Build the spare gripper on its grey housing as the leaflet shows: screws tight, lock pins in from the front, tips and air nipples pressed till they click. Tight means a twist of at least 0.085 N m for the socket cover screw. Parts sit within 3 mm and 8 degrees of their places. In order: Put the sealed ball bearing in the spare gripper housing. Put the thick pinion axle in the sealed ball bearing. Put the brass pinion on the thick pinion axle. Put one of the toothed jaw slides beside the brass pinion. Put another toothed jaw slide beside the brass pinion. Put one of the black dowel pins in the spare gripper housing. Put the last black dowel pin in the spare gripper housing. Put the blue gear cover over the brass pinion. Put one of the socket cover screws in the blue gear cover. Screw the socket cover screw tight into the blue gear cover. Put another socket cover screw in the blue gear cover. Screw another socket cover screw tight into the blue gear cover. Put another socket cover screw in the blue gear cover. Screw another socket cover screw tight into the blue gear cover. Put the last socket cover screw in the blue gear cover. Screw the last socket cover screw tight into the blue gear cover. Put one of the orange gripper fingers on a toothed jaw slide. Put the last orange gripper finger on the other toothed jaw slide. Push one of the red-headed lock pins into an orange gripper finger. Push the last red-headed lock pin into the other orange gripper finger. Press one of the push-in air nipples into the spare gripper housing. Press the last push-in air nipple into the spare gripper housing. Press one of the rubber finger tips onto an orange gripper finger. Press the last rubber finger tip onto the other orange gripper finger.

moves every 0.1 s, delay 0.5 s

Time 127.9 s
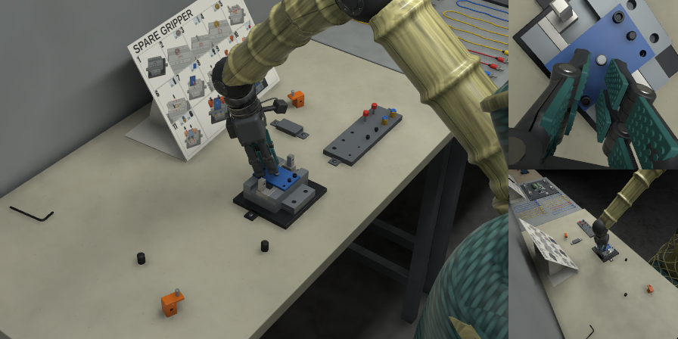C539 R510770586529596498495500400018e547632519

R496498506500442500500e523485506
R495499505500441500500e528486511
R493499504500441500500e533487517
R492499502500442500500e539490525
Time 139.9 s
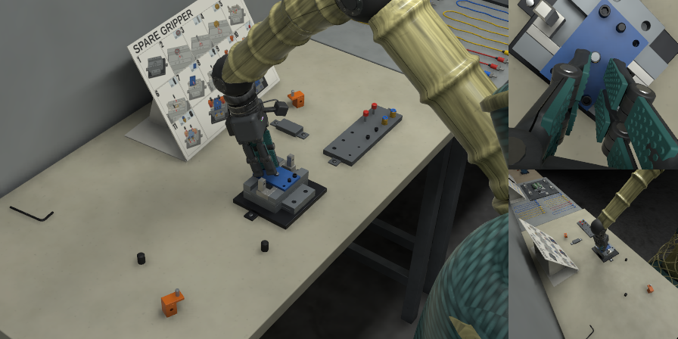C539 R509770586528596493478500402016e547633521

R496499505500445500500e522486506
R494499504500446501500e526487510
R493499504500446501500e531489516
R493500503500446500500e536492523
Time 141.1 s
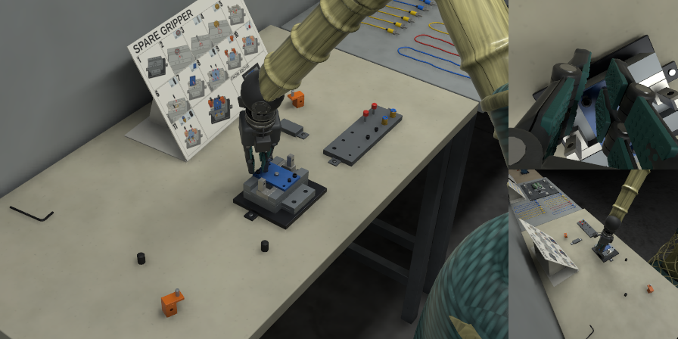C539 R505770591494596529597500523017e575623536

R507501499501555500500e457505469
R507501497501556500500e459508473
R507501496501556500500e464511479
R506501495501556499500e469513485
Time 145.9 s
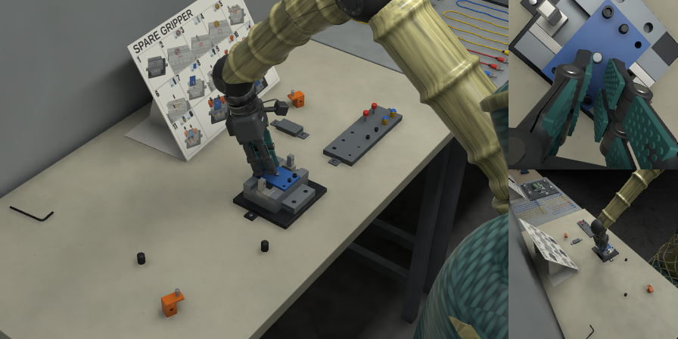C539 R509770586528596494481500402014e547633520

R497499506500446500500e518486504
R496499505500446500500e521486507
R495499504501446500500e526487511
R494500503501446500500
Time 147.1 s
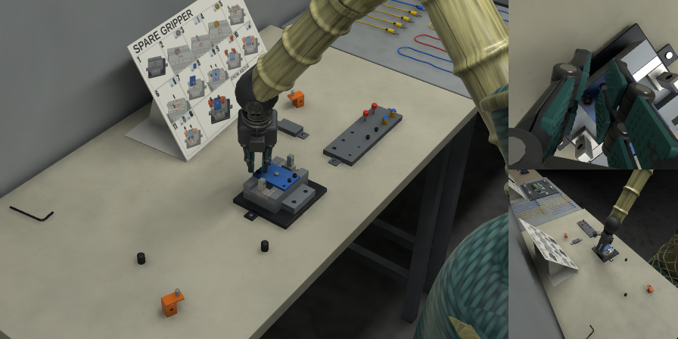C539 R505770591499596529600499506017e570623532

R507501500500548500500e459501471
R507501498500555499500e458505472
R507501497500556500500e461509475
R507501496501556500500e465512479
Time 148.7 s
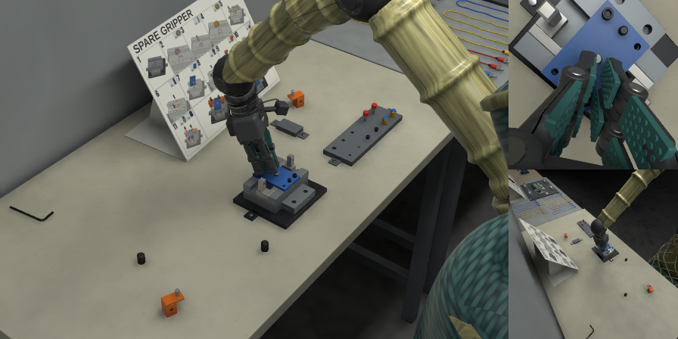C539 R510770586528596494482499402008e547633520

hold
hold
hold
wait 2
R501501500500494500500
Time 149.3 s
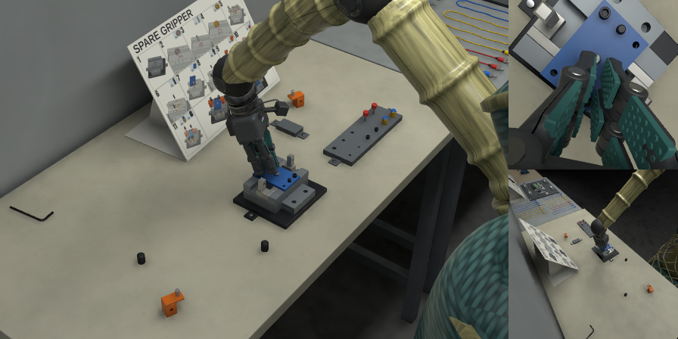C539 R510770586529596494479500402008e547633520

R501500503500473500500
R500499506500454500500e510490500
R499499507500447500500e515487502
R497499506500445500500e518486504
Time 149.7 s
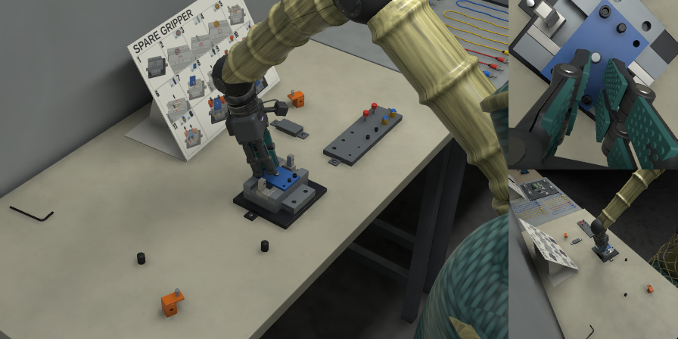C539 R509770586528596494479500402016e546633520

R496499505500446500500e522487507
R494499505500446500500e526487511
R494500504500446500500e531489517
R494500502500446501500e536491523
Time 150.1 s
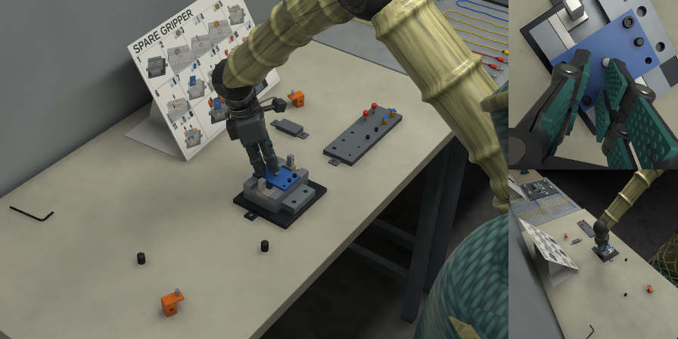C539 R510770587529596505516500401017e549631520

R493501500500446501500e542495529
R493501499500452500483e541500532
R496501499500473500500e525502520
R499501501500492501500
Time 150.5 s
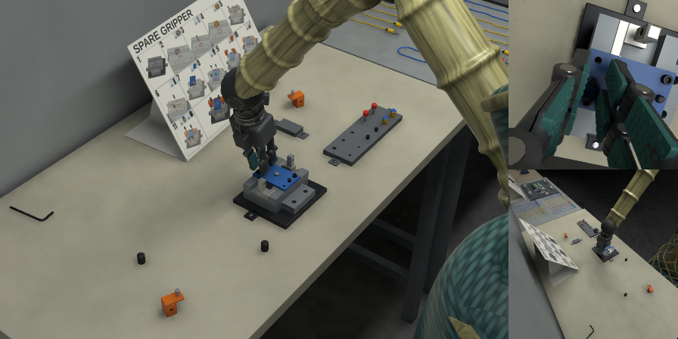C539 R508770590516596525584500446017e558625523

hold
R501501500500508500500
R504501501500529500500
R506501500500547500500e458501469
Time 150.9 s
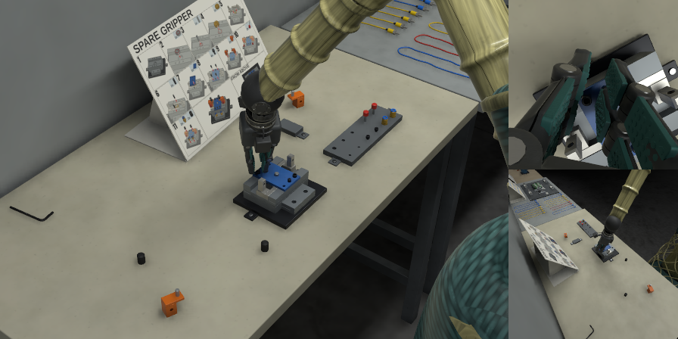C539 R505770590494596529597499523016e575623535

R507501499501554499500e457505470
R507501498501556499500e460509474
R507501496501556500500e465512479
R506501495501556500500e469513484
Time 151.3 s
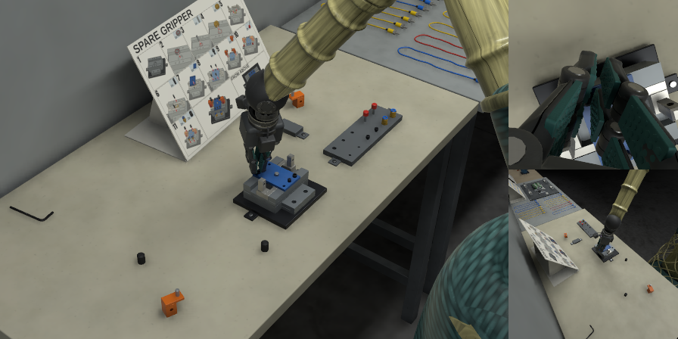C539 R505771591491596528596500529008e576623536

R505501494501557500500e472514488
R503501493502557499500e476514492
R502501492502556499500e481514495
R500501493501549499510
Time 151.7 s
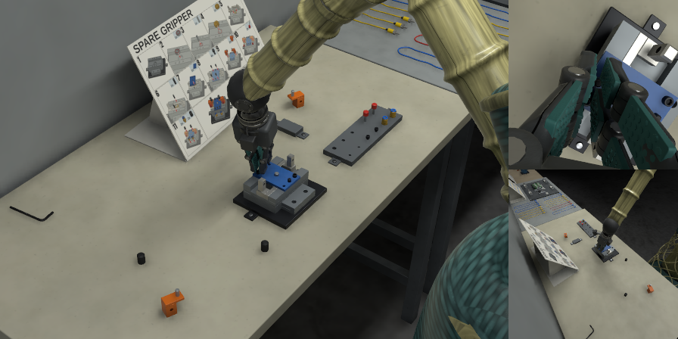C539 R507771590511596526593500462008e560625525

R500501496501527499509
R500501499501509499500
hold
R501501501500493500500
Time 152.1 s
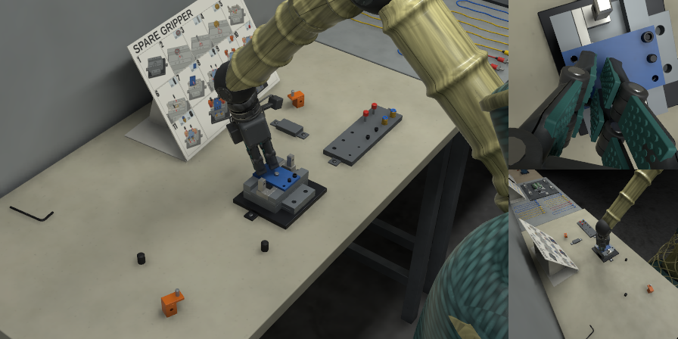C539 R510771588527596509533499406008e550630521

R501500503500472500500
R501500505500454500500e511490501
R499500507500447500500e516487504
R497499507500446500500e518487504
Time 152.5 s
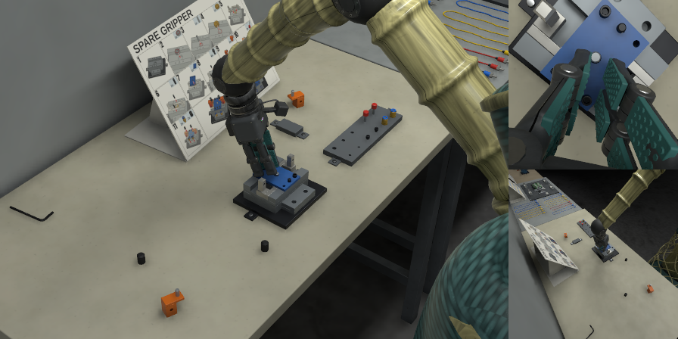C539 R509770586528596494478500402016e546634520

R495499505500446500500e522487507
R494499504500446500500e526487511
R494499504500446500500e531488516
R494500502500447500500e536491523
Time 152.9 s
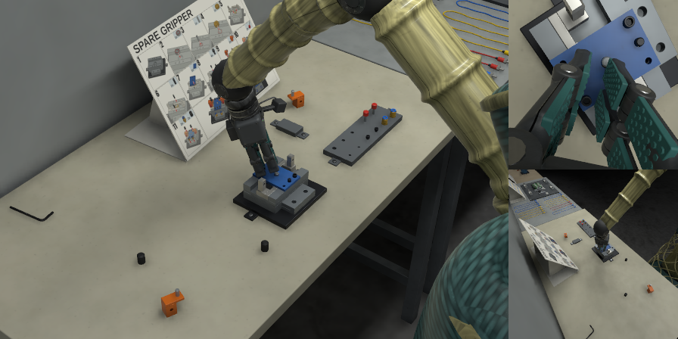C539 R510771587529596505517500401016e548631519

R493501501500446501500e542495530
R494501499500453501483e541500531
R497501499500474500500
R498502501500492500500
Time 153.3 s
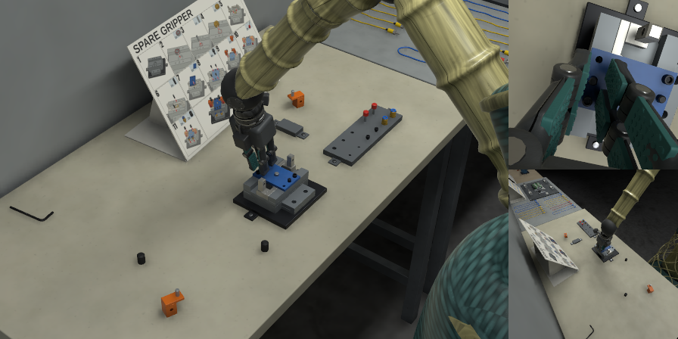C539 R508770590516596525585500447017e558625523

hold
R501502501500507501500
R504502501500527501500
R506502501500544500500e460500470
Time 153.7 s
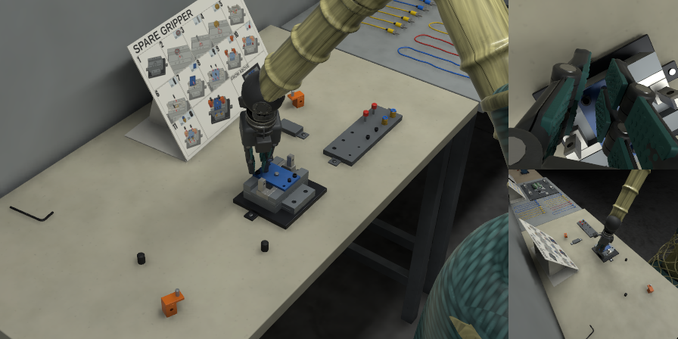C539 R506771591496596529599500516017e575623535

R506501499501551499500e458505471
R507501498501552499500e460508474
R507501497501551500500e465510479
R506501496501551500500e470512484
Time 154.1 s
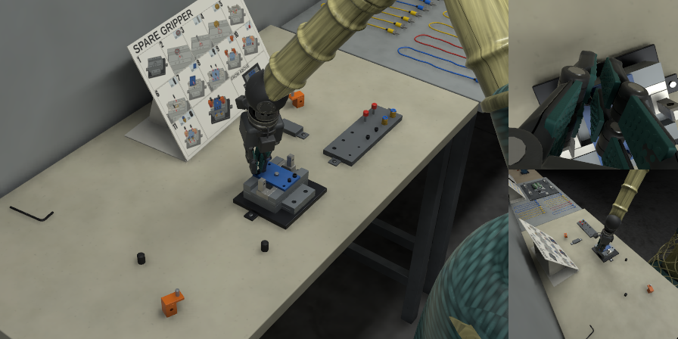C539 R505771591491596528596500530008e576623536

R505501495501552499500e473514487
R504501494501552499500e476514491
R503501494501552500500e480513494
R502501494501545499500e484511496
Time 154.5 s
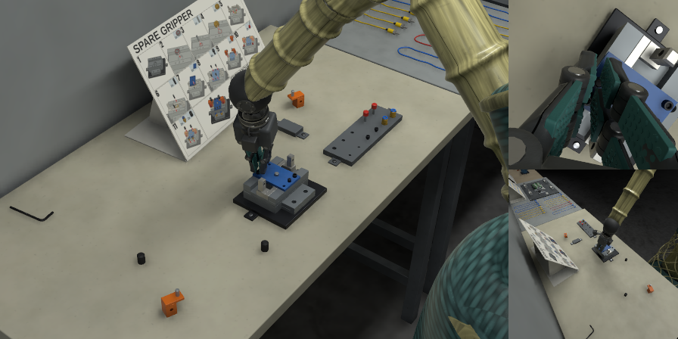C539 R507771590509596527594500467008e561625525

R501501496501526499500
hold
hold
R500501499501501499510
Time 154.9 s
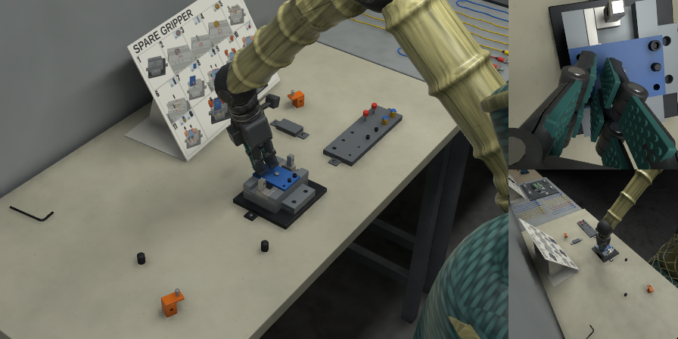C539 R509771588527596510537499407008e551630521

R500501500500501499509
R500501500
hold
R501501500500500500500
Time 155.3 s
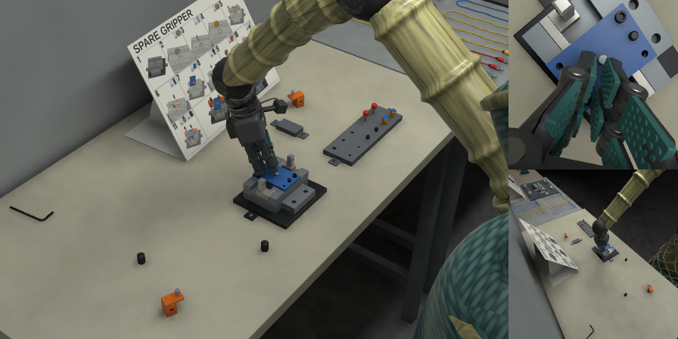C539 R510771587529596499496500400008e547632520

R500501501500487500500
R500500504500468500500
R499500505500458500500e513490502
R498500505500455500500e517489504
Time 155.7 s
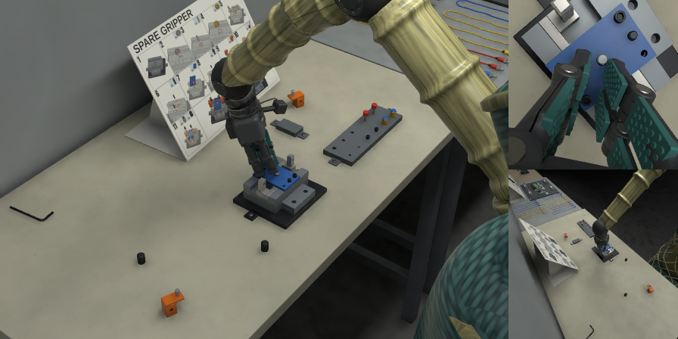C539 R510771586529596499496500400016e547633520

R497500505500455500500e518489505
R496501504500456500483e519489508
R496500502500469500500e514492507
R498500501500487501500
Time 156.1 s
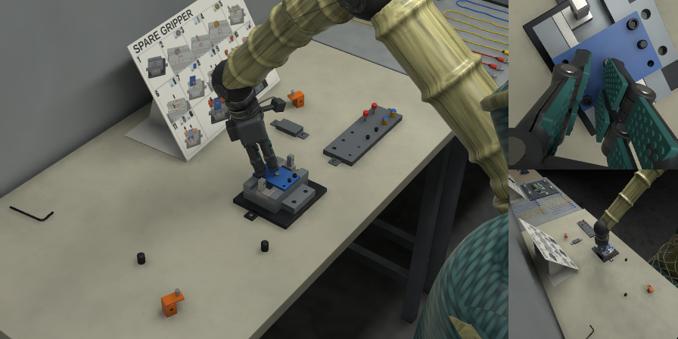C539 R510771588529596506519500402016e548631519

hold
R500500500500501500500
R502500498500518500500
R504500496500542500500e480510490
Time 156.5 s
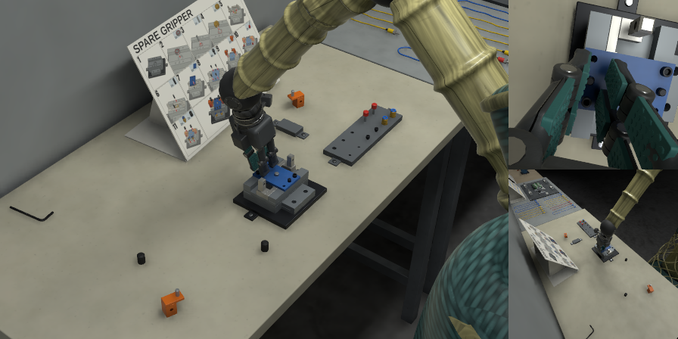C539 R508771590519596523577500437016e556627522

R504500494501554499500e476514490
R503500493501557499500e478514492
R502500494501541500500e484510495
R501500497501517500500e494504498
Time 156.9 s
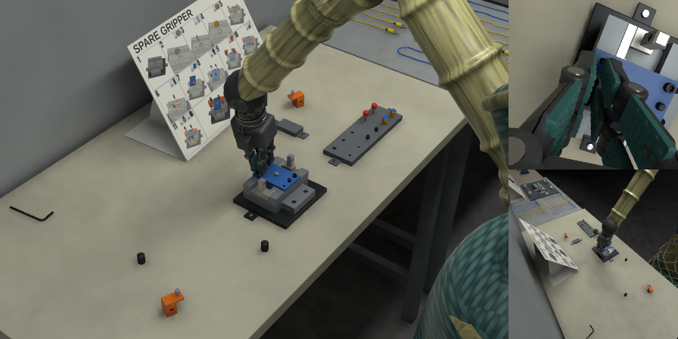C539 R508771590516596524584500446008e558626523

hold
R501500500500501500500
R501501500500501500510
R500500500500501500509
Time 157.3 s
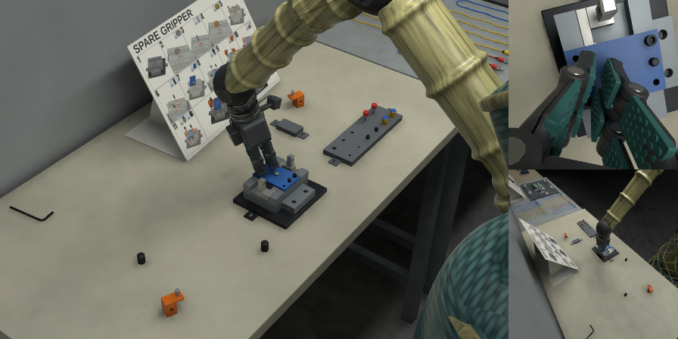C539 R510771588528596507527499404009e549631520

hold
hold
hold
hold
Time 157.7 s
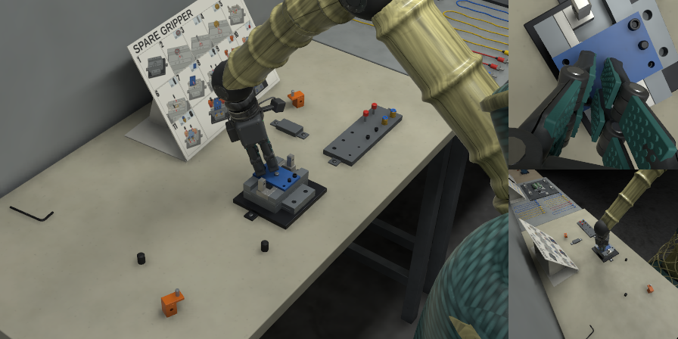C539 R510771587529596504513500401009e548631519

R501497499
R501491500
R500482500
R501477500499498500508
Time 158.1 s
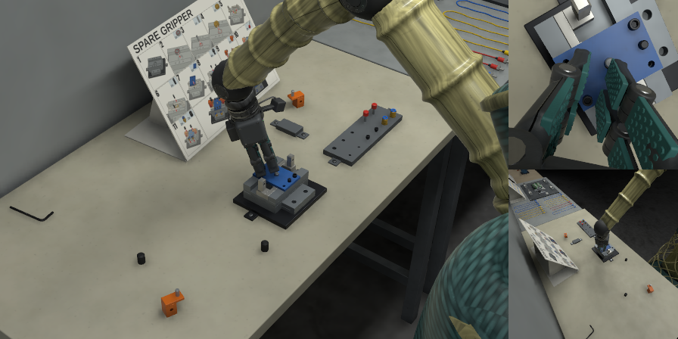C539 R510771587529596504512500401018e548631519

R511478507496488501500
R523482516493477502500
R534493522490469503500e552489538
R539503525488463503500e560496549
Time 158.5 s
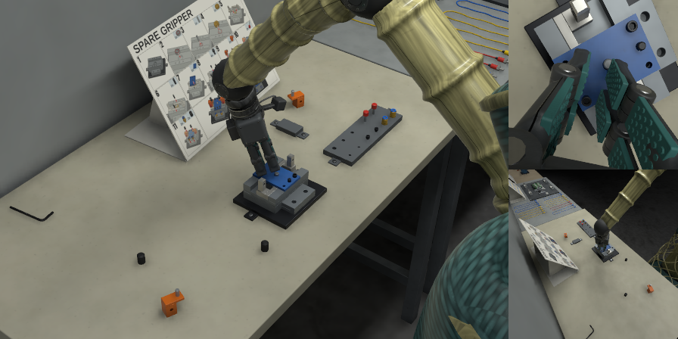C539 R510769587529596504512500401018e548631519

R540509526487460503500
R539509527487460504500
R539509525487461504500
R540508525487461503500e563519542
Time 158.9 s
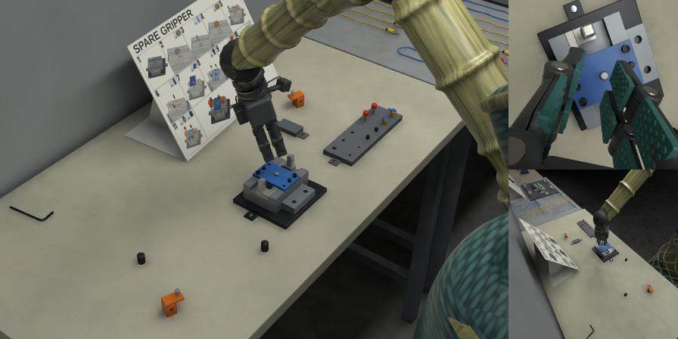C539 R513761589527596504525497403026e558624522

R539508525488461503500e562523539
R540509526488460504500
R540509525488460504500
R540509525488461503500
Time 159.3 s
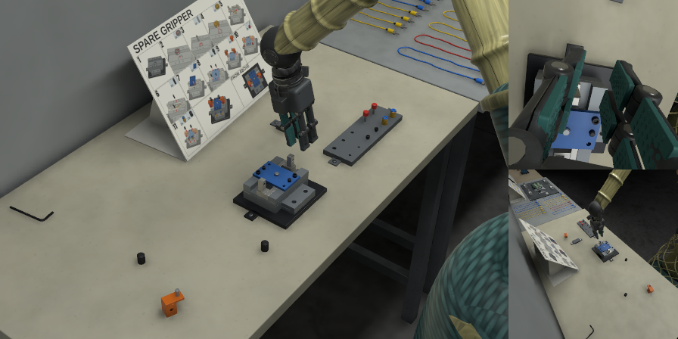C539 R532763602521598499578483440026e585625543

R539508525488461503500e545532523
R539509525488461503500e541533520
R534510522489466502500e530529516
R527512517492473502500
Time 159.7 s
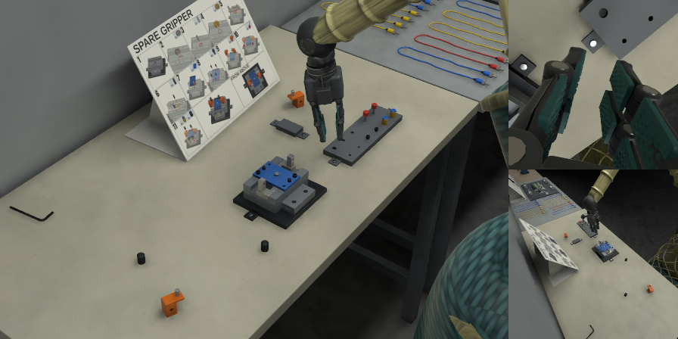C539 R550766614518598492598482499026e612634561

R516513509495483501500
R507512503498492500500
R500508500500497500500
R499505499
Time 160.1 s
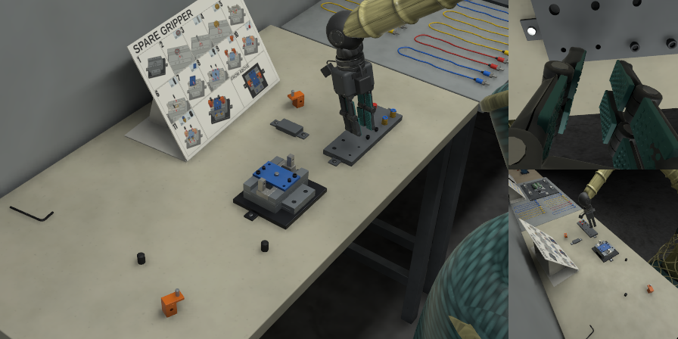C539 R567770626520597484581492558026e633648571

R500502500
hold
hold
hold
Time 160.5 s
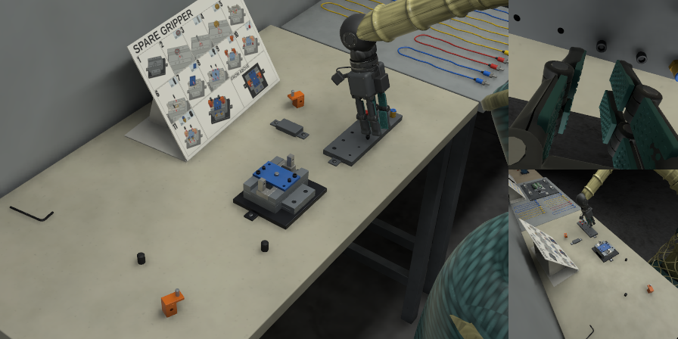C539 R576776631523596482562500579026e638656575

hold
hold
R499499499
hold
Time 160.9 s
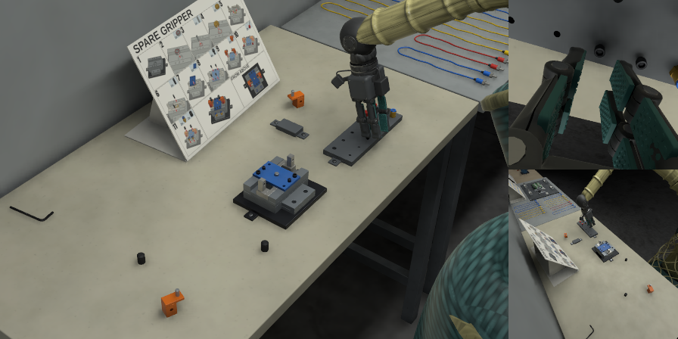C539 R576778631523596482561500579026e638657576

hold
R500499499
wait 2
R499503499
R500506499
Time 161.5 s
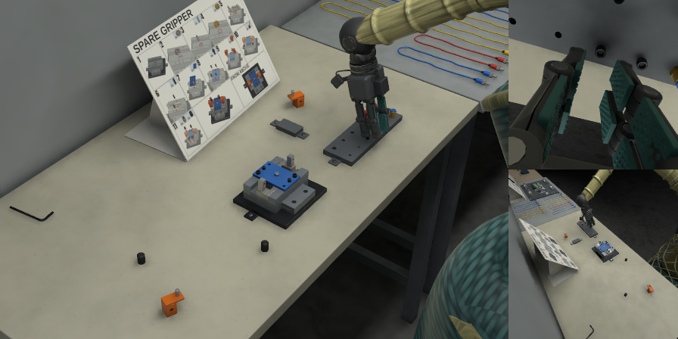C539 R575778631523596482561500579026e638656576

R500508499
R500507499
R500504499
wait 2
R500499500500500500474
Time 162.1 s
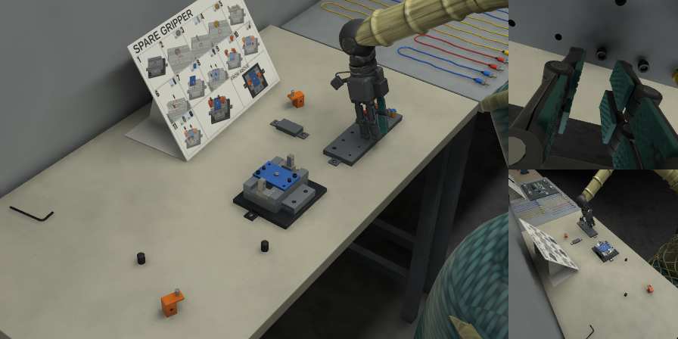C539 R575779631523596482561500579026e637657576

hold
R499500499
hold
hold
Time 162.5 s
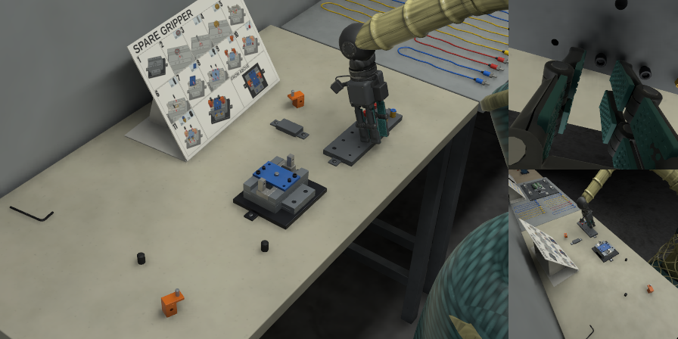C539 R576781631523596482561500579026e637658576

hold
R500495499
R500489499e504497498
R497482497500497500500e505494496
